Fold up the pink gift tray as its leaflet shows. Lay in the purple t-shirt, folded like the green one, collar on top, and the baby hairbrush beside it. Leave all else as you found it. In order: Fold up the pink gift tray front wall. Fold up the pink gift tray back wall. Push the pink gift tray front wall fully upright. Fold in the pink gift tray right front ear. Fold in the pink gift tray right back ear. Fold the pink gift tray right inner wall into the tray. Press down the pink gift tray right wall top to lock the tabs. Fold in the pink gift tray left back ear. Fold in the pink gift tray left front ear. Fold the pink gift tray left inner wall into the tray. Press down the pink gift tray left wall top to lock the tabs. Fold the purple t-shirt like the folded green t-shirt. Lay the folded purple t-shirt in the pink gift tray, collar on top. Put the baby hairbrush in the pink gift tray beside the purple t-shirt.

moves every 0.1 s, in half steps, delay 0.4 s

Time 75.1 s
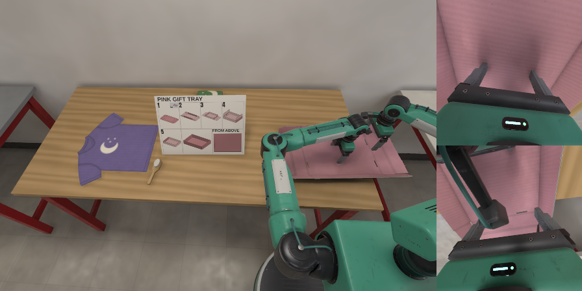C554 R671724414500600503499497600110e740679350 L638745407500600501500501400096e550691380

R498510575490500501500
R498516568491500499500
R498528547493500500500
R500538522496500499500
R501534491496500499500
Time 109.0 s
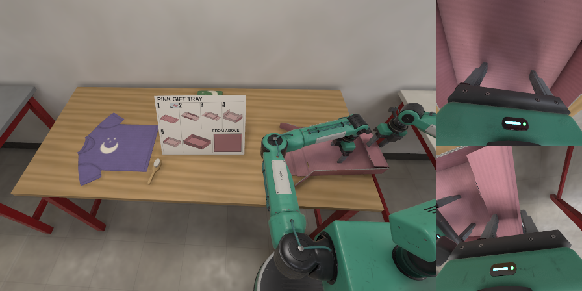C554 R678731408485599500599515501052e751680340 L639745408500600501502501400095e550692380

hold
hold
R503516499499498494495
R503526499498498492500
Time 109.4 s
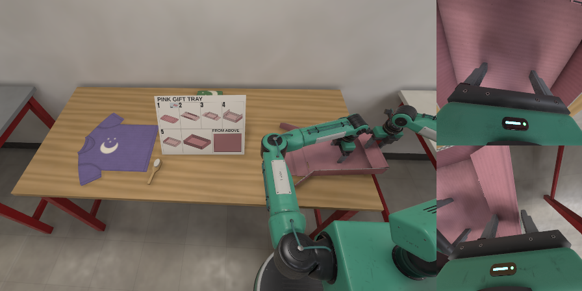C554 R678734408492600501600508500052e748680343 L639745408500600501502501400095e550692380

R506522499497500493495
R503512499499500497494
hold
R503506499
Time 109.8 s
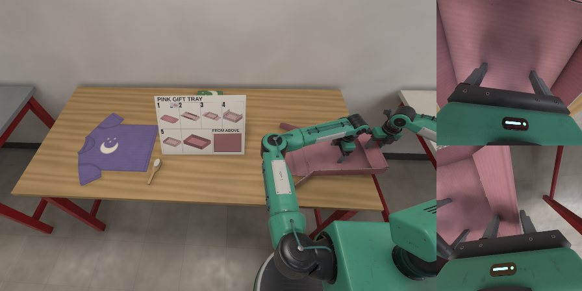C554 R678735408494600501600506501047e748680343 L639745408500600501502501400095e550692380

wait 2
R510514499499500494495
R514522500498500492500
R510520499497500493495
hold
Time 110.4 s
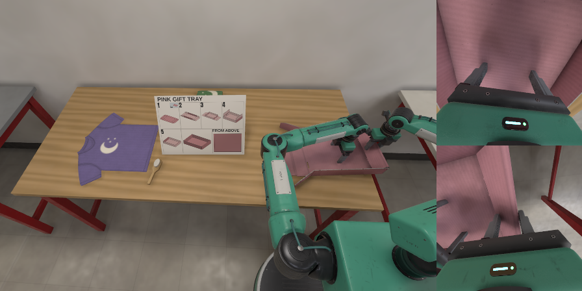C554 R678737408495600501600505501041e748681344 L639745408500600501502501400095e550692380

R506506499499502497496
hold
hold
R508508498500500500495
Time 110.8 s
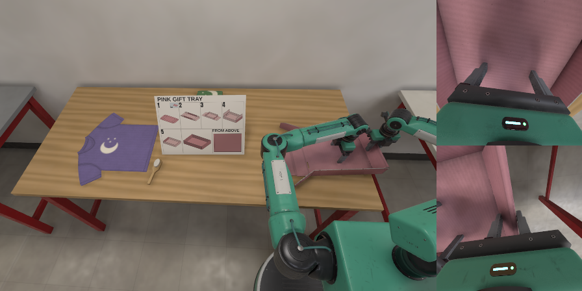C554 R679739408499600500600501501032e747681344 L639745408500600501502501400095e550692380

R513512499
R510512499498500499495
hold
R510512499498500499495
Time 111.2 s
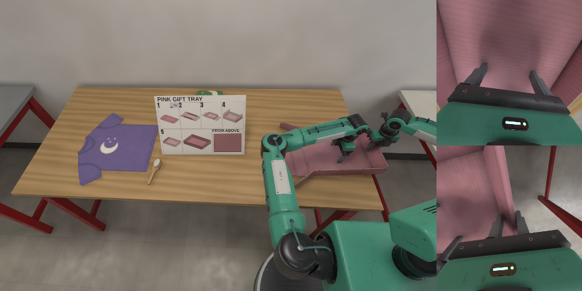C554 R679739408500600500600500501028e747681344 L639745408500600501502501400095e550692380

L498530496
R508512498498502496505
hold
hold
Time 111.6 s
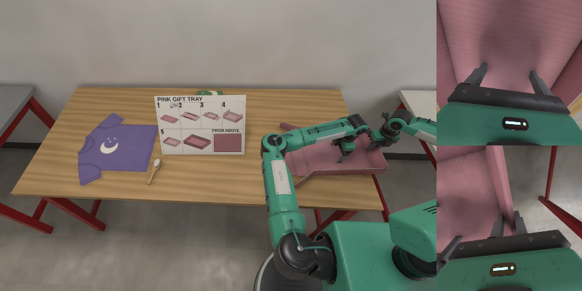C554 R680739408499600501600501501023e748682343 L639745408500600501502501400095e550692380

R507506500499502494504
R507502500
R507500500
R507496500
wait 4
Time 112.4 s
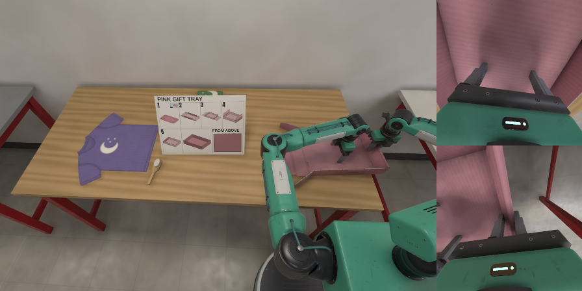C554 R680739408498600501600502501022e748682343 L639745408500600501502501400095e550692380

hold
R501500498499502494510
R496506499499502494507
R496514499498500496500
R500520500
R503520499
R503516499
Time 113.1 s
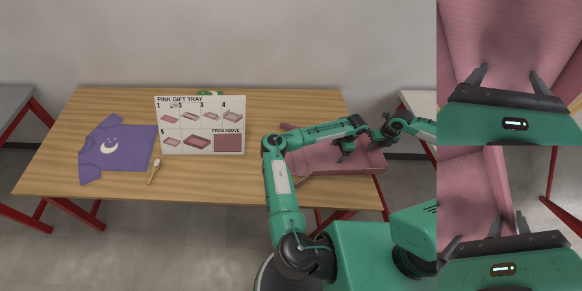C554 R680739408498600501600502501032e748682343 L639745408500600501502501400095e550692380

hold
hold
hold
R504502501500500500493
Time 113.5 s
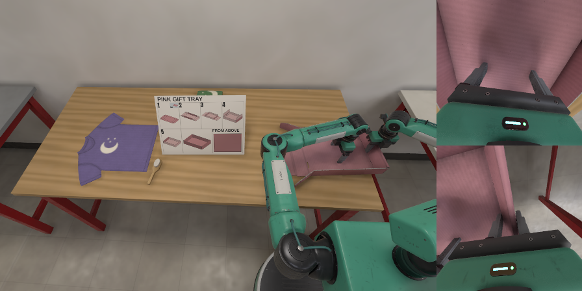C554 R679742408499600500600501501029e747683344 L639745408500600501502501400095e550692380

R506502502
R509500501
R509500501499502497493
R509498501
R509498501
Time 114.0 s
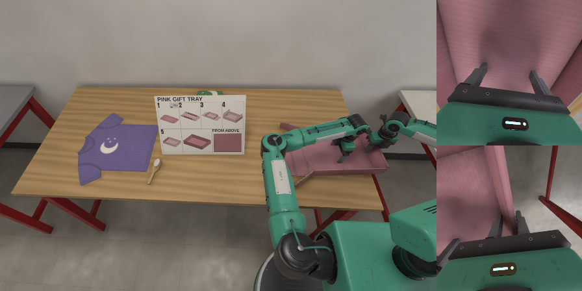C554 R680743408499600500600501501027e747683344 L639745408500600501502501400095e550692380

R509498501499500494493
hold
hold
R504498501499502494493
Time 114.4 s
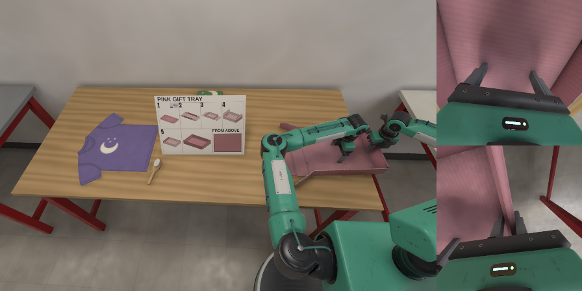C554 R680742408497600500600503501023e748683343 L639745408501600501502501400095e550692380

hold
hold
hold
R504498501501502496493
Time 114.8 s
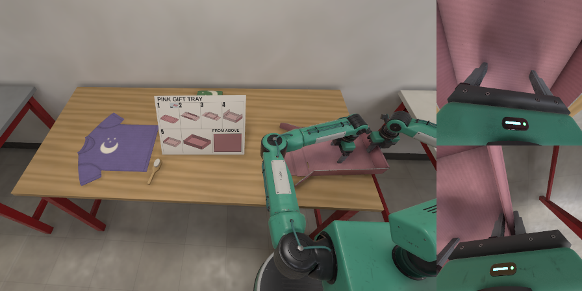C554 R680742408498600500600502502019e748683343 L639745408500600501502501400095e550692380

R507498500501502496504
R504498501501500496504
R504498501
R504498501499502497504
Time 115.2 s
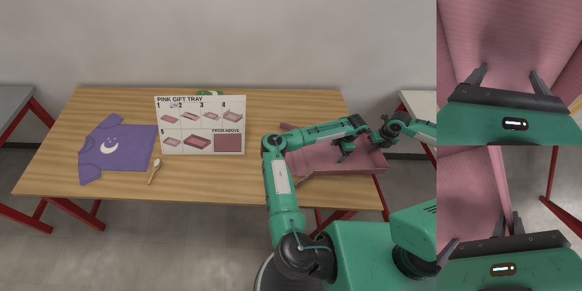C554 R681742408498600500600502501016e748683343 L639745408500600501502501400095e550692380

R504498501499502497504
R504498501499502497504
R502498501499500497504
hold
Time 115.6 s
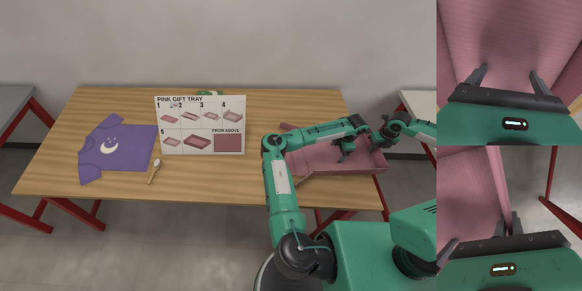C554 R681742408498600500600502501012e749683343 L639745408500600501502501400095e550692380

R502498501498500499504
hold
hold
R500500500500502500506
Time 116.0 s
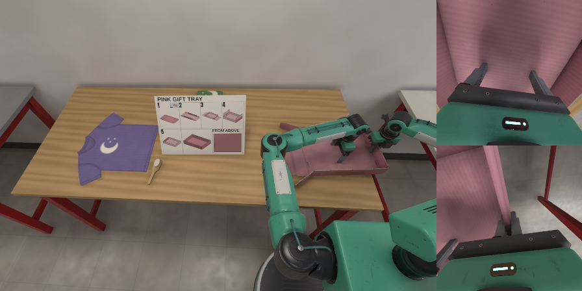C554 R682742408500600500600500501009e748683343 L639745408500600501502501400095e550692380

R500504500
R500506500
R500510500e499500502
R500512500e496498502
R500516500
R500518500
R500520500
hold
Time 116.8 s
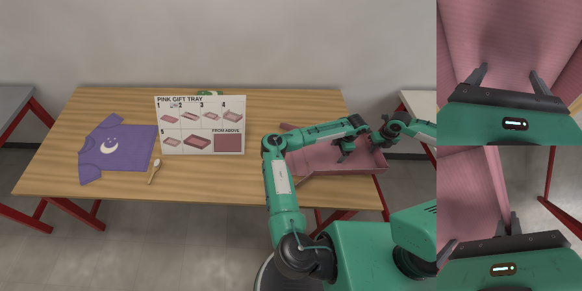C554 R682742408500600500600500501009e748683343 L639745408500600501502501400095e550692380

hold
hold
R500514500
R500510500
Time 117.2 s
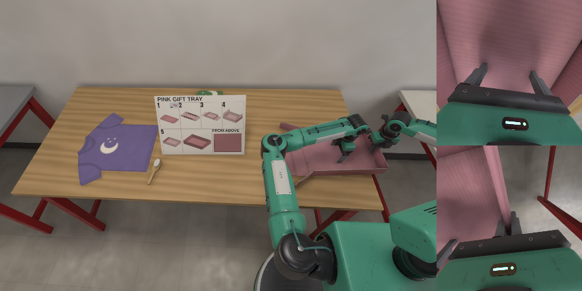C554 R682742408500600500600500501009e748682343 L639745408501600501502501400095e550692380

R500504500
R500500500
hold
hold
R497500501500500500510
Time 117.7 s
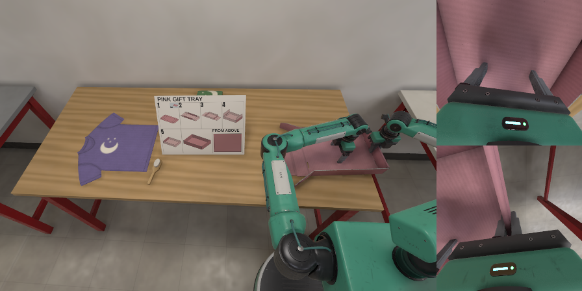C554 R682742408500600500600500501009e748682343 L639745408500600501502501400095e550692380

R496500499500500500505
hold
R497500501
hold
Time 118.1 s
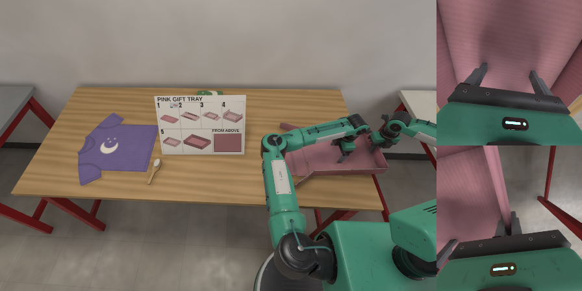C554 R682742408500600500600500501009e748682343 L639745408500600501502501400095e550692380

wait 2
R500480500500500500503
R500460500
R500450500
R498452499498502499500
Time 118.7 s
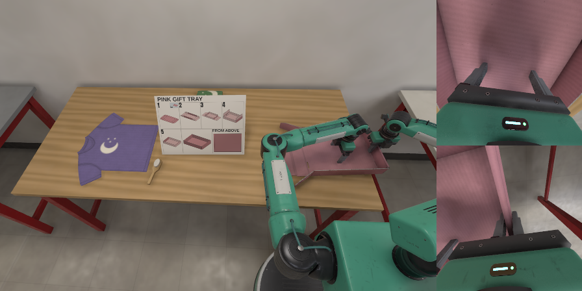C554 R681742408500600500600500501014e748682343 L639745408500600501502501400095e550692380

R497452501
R499456502
R500472500
hold
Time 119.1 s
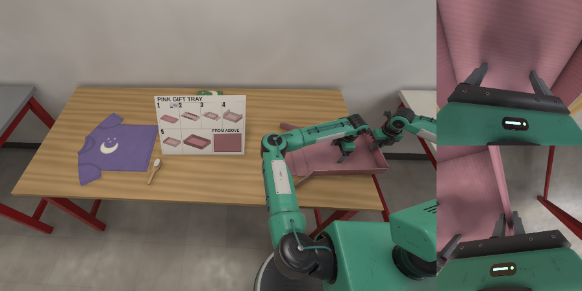C554 R681736408500600500600500501017e748680343 L639745408500600501502501400095e550692380

R500500500
hold
R498500499500500500497
R498502499
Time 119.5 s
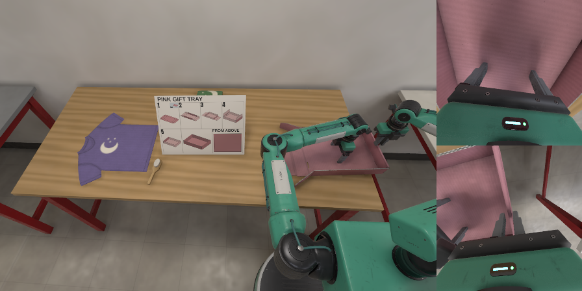C554 R681727408500600500600500500017e748677343 L639745408500600501502501400095e550692380

R500506500500500500497e500498500
R499506502e500498500
R499504502500500500497e499500502
R499504502
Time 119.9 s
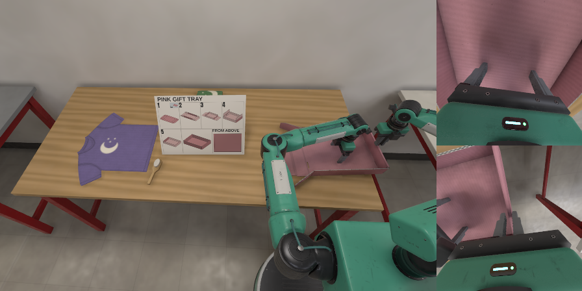C554 R681727408500600500600500500014e748677343 L639745408500600501502501400095e550692380

R500504500500500500497
hold
hold
hold
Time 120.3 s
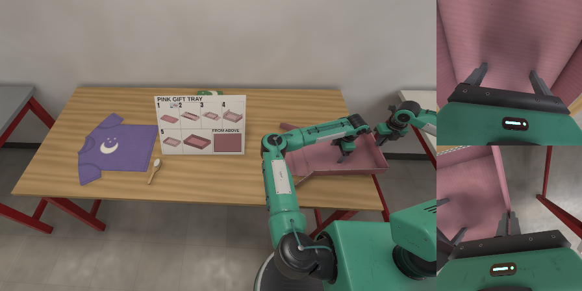C554 R682728408500600500600500500006e748676343 L639745408500600501501501400095e550692380

R497502501
R497508501
R500512500
R500516500
R500518500
R500520500
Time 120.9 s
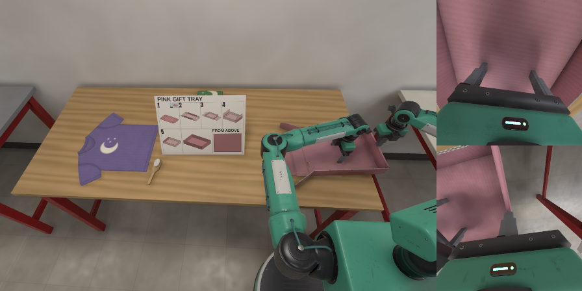C554 R682729408500600500600500500000e748677343 L639745408500600501501501400095e550691380

hold
hold
R501520498
hold
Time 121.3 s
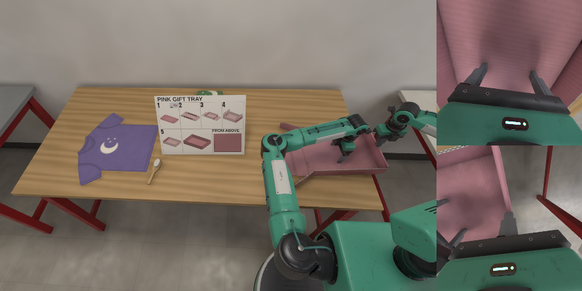C554 R681729408500600500600500500000e748677343 L639745408500600501501501400095e550692380

hold
hold
hold
hold
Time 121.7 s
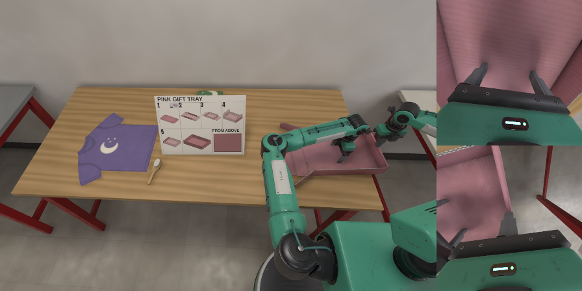C554 R681729408500600500600500500000e748677343 L639745408501600501501501400095e550692380

R501508498498498499500
R503496499
R503490499498498499500
R501486498
R498490499
L498528496
hold
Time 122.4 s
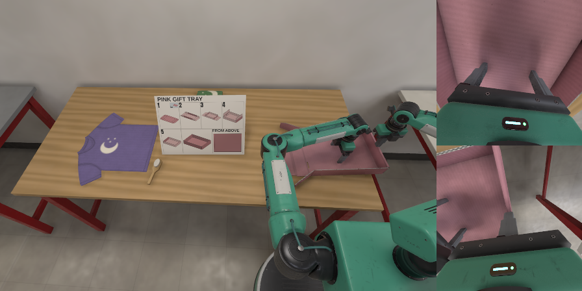C554 R682729408500600500600500501000e748677343 L639745408500600501501501400095e550692380

hold
R500500500500500500530
R500506500500502500500
R499520502
R497536501
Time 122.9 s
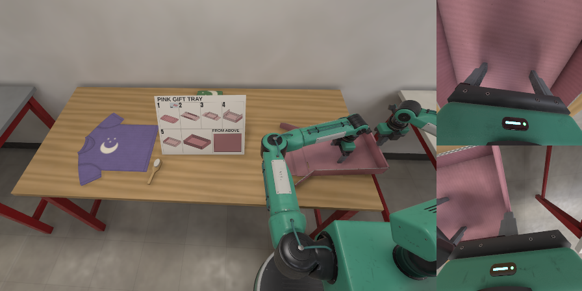C554 R682728408500600500600500502000e748677343 L639745408500600501501501400095e550691380

R498544499
R498542499
R500528500
hold
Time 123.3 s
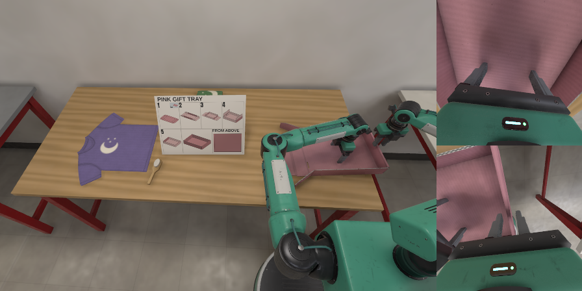C554 R682729408500600500600500501030e748677343 L639745408500600501501501400095e550691380

hold
hold
R498500499500500500497
hold
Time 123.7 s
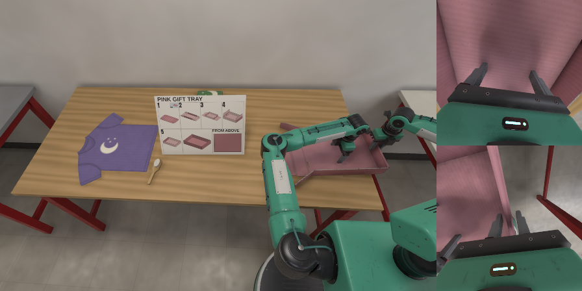C554 R682737408500600500600500501030e748681343 L639745408500600501501501400095e550691380

R500500500500500500497
R500498500500500500497
R500500500500500500497
R497500501500500500497
